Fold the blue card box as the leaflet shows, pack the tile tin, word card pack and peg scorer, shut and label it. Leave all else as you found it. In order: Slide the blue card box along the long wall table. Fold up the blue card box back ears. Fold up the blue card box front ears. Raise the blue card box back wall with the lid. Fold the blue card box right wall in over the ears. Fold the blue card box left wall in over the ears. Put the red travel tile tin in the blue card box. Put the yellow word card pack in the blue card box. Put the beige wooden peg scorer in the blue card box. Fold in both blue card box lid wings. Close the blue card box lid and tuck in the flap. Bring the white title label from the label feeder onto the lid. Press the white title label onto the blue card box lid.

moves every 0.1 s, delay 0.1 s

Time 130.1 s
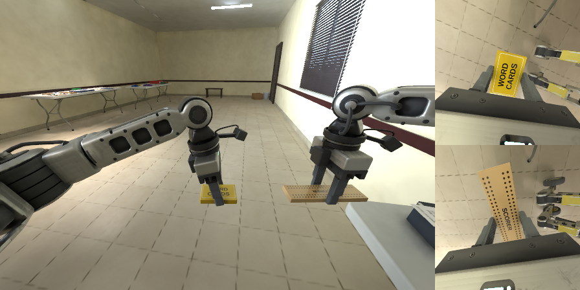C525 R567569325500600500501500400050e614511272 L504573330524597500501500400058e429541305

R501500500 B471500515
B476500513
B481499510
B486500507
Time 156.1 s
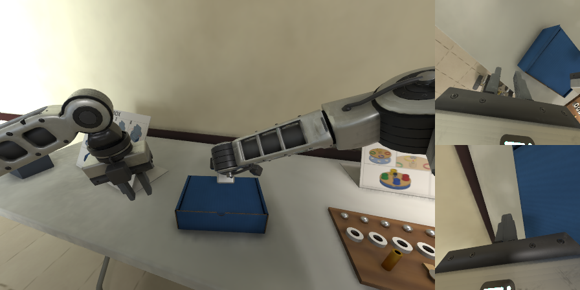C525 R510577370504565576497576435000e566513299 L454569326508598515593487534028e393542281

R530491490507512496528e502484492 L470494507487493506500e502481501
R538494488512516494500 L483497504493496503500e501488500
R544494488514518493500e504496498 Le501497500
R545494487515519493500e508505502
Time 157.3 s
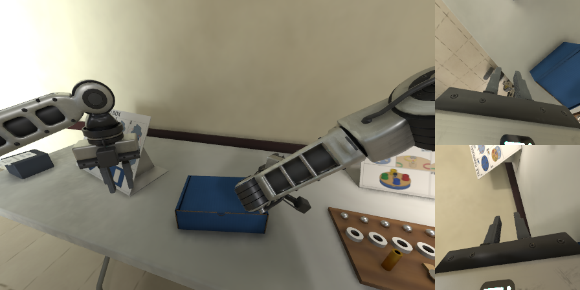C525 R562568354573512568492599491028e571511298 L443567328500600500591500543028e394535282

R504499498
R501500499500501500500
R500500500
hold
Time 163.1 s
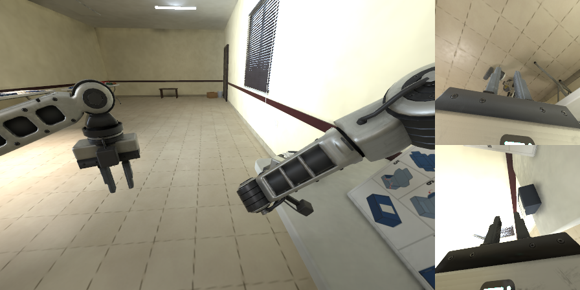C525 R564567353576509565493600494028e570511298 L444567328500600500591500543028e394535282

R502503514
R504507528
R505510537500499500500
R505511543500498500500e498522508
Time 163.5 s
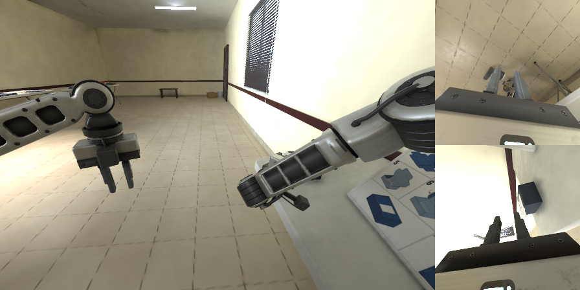C525 R565568359576509564493600494028e569513299 L443567328500600500591500543028e394535282

R505512545e501529509
R506514545e502534508
R507518540500498500500e497533507
R508523533
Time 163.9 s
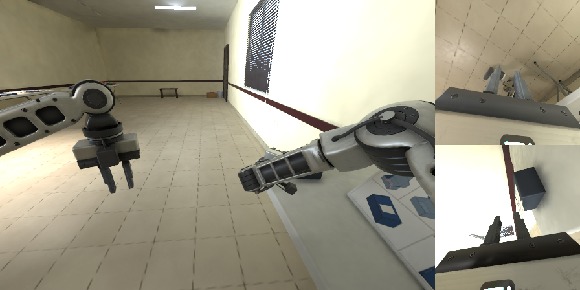C525 R568574378575509565493600494028e568525303 L443567328500600500591500543028e394535282

R507524524
R506523515
R503515507
hold
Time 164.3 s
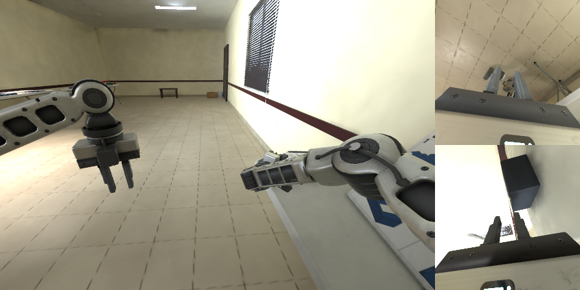C525 R571583389574508566494600494028e564537305 L443567328500600500590500543028e394535282

R499500500
hold
R501500502
R509501508
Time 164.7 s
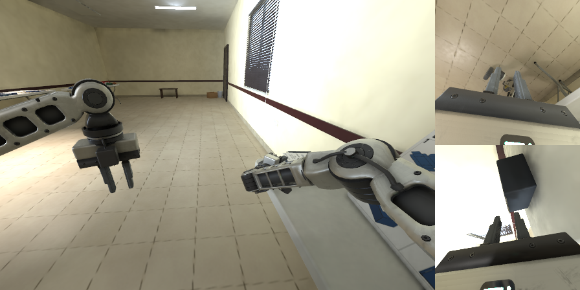C525 R571585390574509567494600494028e564538305 L443567328500600500591500543028e394535282

R517502514e505511500 Le500499500
R518502515e508515499
R515501512e504511500
R509501508500500500500
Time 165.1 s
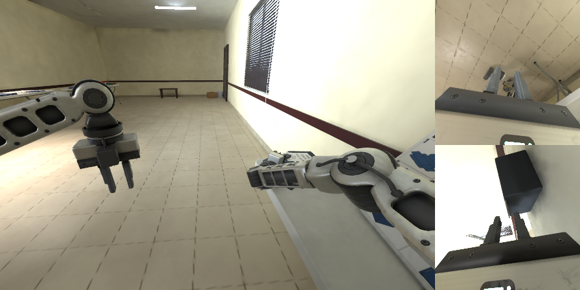C525 R578585395574509566493600494028e566542304 L443567328500600500591500542028e394535282

R505500504500500500472
R502501502
hold
hold
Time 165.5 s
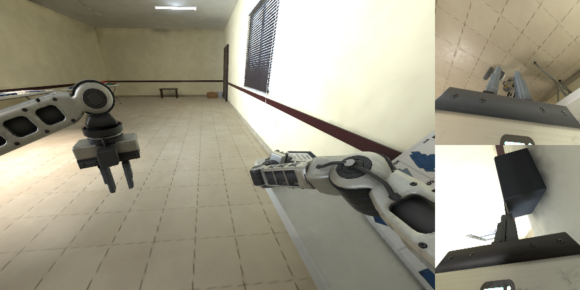C525 R580585397574509566494600494000e566544304 L443567328500600500591500543028e394535282

R500500501
R498494501
R496486501
R496475500
R498469500
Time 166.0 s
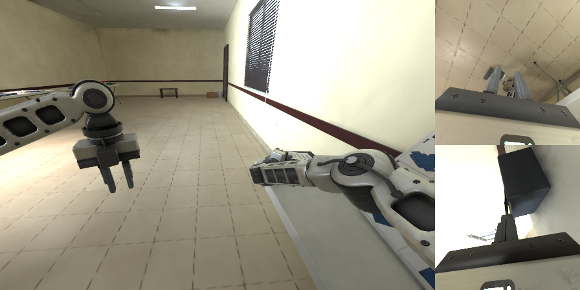C525 R579583397574509566494600494000e566542304 L443567328500600500591500543028e394535282

R503465500
R504465499500499500500
R500469495498494502500
R494476490496488504500
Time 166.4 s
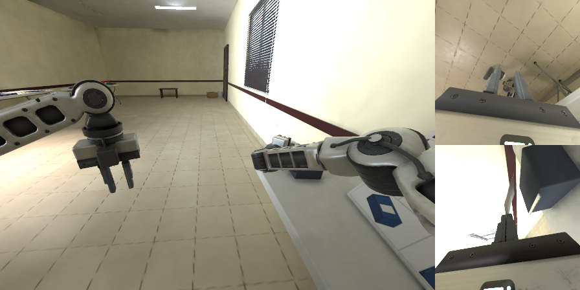C525 R580568397574509567494600494000e570531303 L443567328500600500591500543028e394535282

R486484489494482506500
R478493491491478507500
R469501490487475508500
R462506486485473509500e533491481
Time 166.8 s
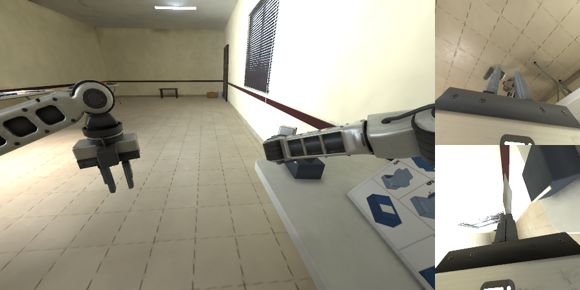C525 R572561392549524584488597479000e588516294 L443567328500600500591500543028e394535282

R457508480484471508500e532495481
R454508475484469506500e529498481
R452504470487467504500e526500482
R453500467490467503500e522498482
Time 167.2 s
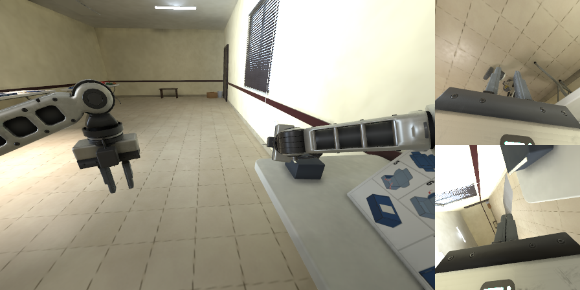C525 R553563382506548588494588453000e601515286 L443567328500600500591500543028e394535282

R453493466496467503500e518496483
R453487466501466504500e515497485
R453481465506467507500e514499486
R454477463509468510500
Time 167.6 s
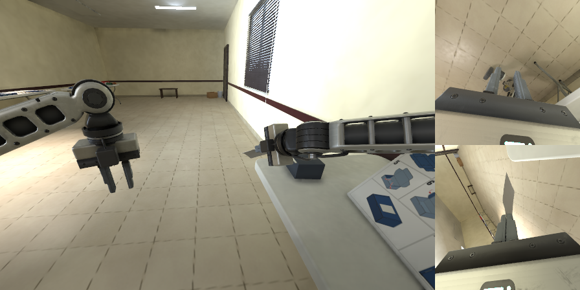C525 R532559367461549578514587452000e608513279 L443567328500600500591500543028e394535282

R458476460509470511500
R462476457509472513500
R469481456507474513500
R476488457504476511500
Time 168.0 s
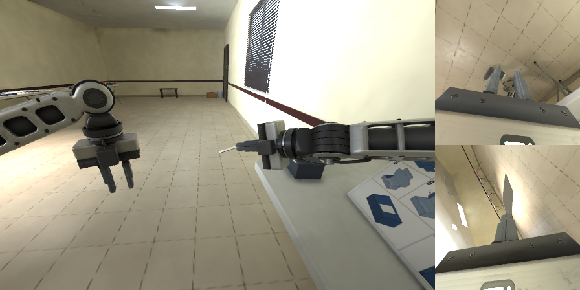C525 R514548349423529557515595472000e613516275 L443567328500600500591500543028e394535282

R482495462502480509500
R487502469501484506500
R494504483500491503500
R498502494
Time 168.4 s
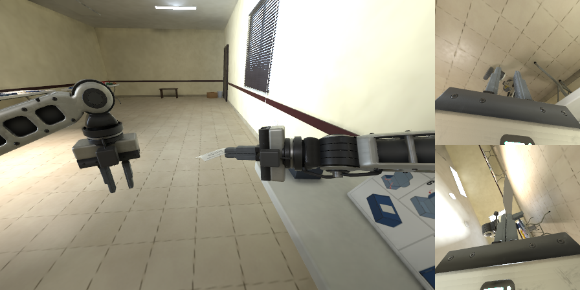C525 R507546335408518536510597478000e613515274 L443567328500600500591500543028e394535282

hold
hold
hold
B498500495
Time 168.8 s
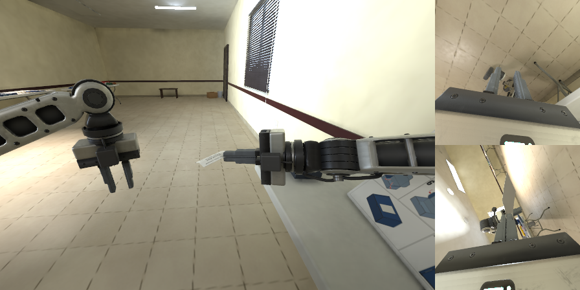C525 R507547333407517534510597478000e613516274 L443567328500600500591500543028e394535282

B495500485
B491500475
R501499500 L501500500 B488500465
B486501456
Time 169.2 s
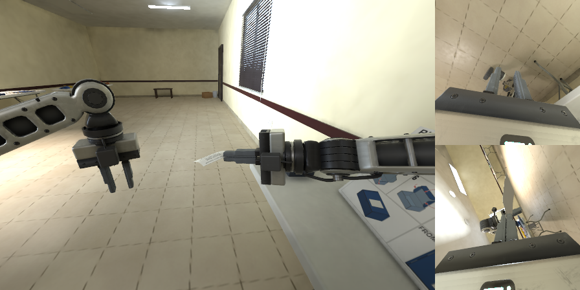C525 R507547333407517534510597478000e614515271 L444567328500600500591500543028e395535283

R501500500 L501500500 B483501448
B480501441
L501499500 B478501434
B477502428
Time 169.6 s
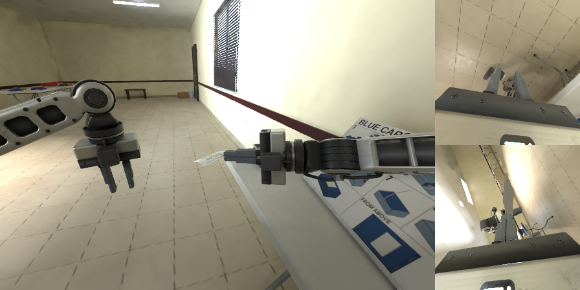C525 R507547333407517534510597478000e613515274 L444567328500600500591500543028e394535282

R500500500 B476502425
B475502423
B474502422
R500500500 B474502422
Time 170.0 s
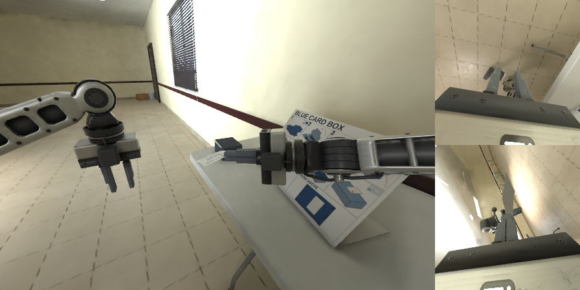C525 R507547333407517534510597478000e615515269 L444567329500600500591500543028e396535284

L500500500 B475502423
B477501426
R500500500 B478501430
B479501436
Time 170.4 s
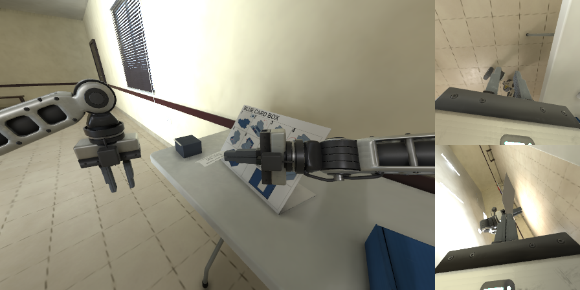C525 R507547333407517534510597478000e614515274 L444567329500600500591500543028e394535282

B481501443
R499500500 B484501451
L499500500 B487501459
B490501469
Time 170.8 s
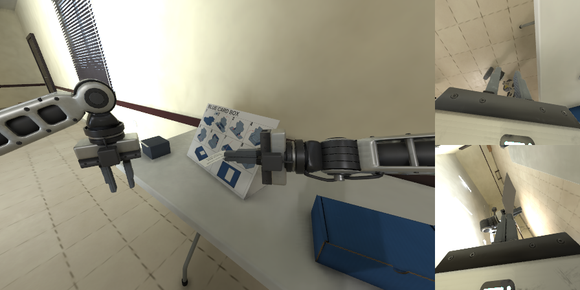C525 R507547333407517534510597478000e613515274 L444567329500600500590500543028e394535282

B493500479
L499501500 B496500489
R498500501 B499500494
R498500500 B500500490
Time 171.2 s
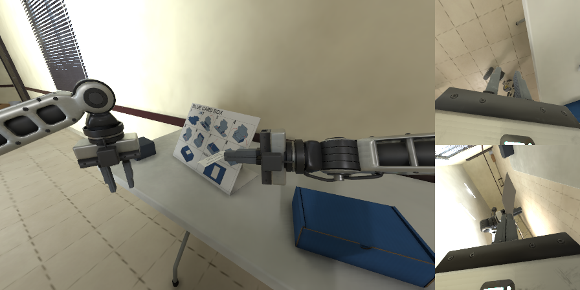C525 R507547333407517534510597478000e613515274 L444567329500600500591500543028e394535282

L500500500 B500500480
R502500500 B500500468
B500500458
L501500501 B500500449
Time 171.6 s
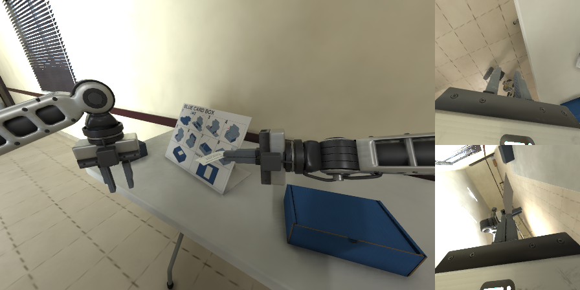C525 R507547333407517534510597478000e613515274 L444567328500600500591500543028e394535282

B500500441
R501500500 L501500500 B500500434
B500500428
B500500425
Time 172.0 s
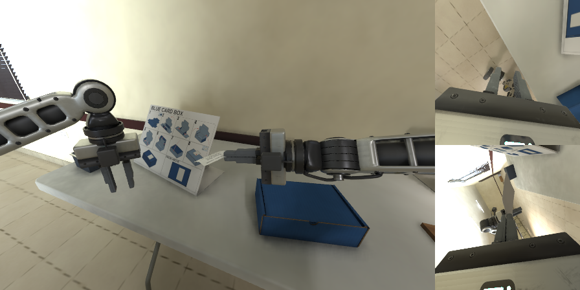C525 R507547333407517534510597478000e614515274 L444567329500600500590500543028e394535282

B500500423
B500500422
B500500423
B500500426
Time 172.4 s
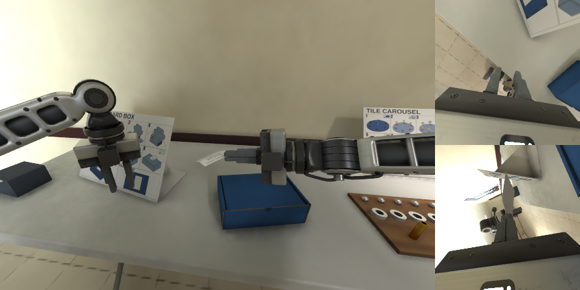C525 R507547333407517534510597478000e614515274 L444567329500600500591500543028e394535282

B500500431
B500500436
B500500443
B500500451
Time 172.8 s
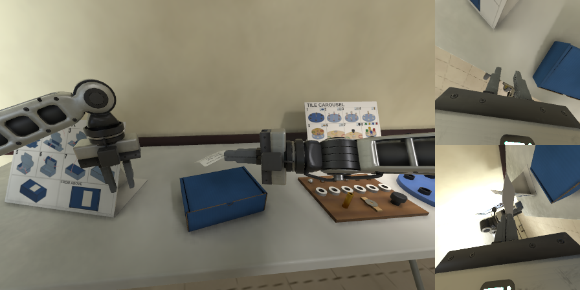C525 R507547333407517534510597478000e615515271 L444567329500600500591500543028e395535284

R499500500 B500500460
B500500471
L499500500 B500500482
R499500500 B500500492
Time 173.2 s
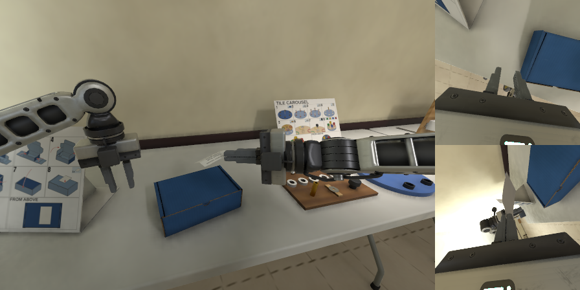C525 R507547333407517534510597478000e614515273 L444567329500600500591500543028e394535282

L499500499
R499500500
hold
hold
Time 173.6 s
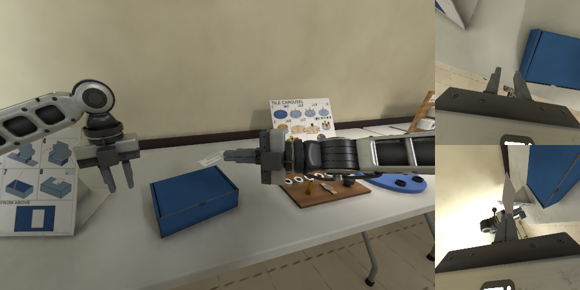C525 R507547333407517534510597478000e613515274 L444567328500600500591500543028e394535282

R494511509 L511500509e509492508
R487522519500499500500 L522500519e519484516
R483530527500498500500 L529500527e527483521
R481533528 L532499529500499500500e534487524
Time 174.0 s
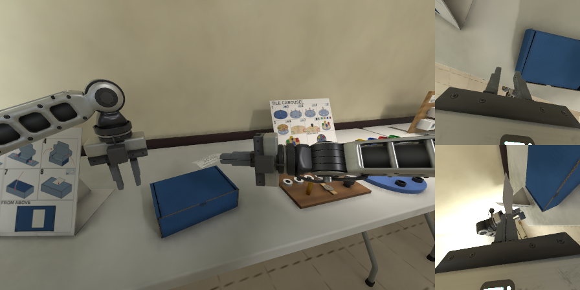C525 R504552337407517533510597478000e610519279 L448567332500600500591500543028e398531285

R483538524500499500500 L534499531
R487540518500499500500 L534500531501499500500
R493538509500499500500 L534500531501498500500
R499535502 L534500531
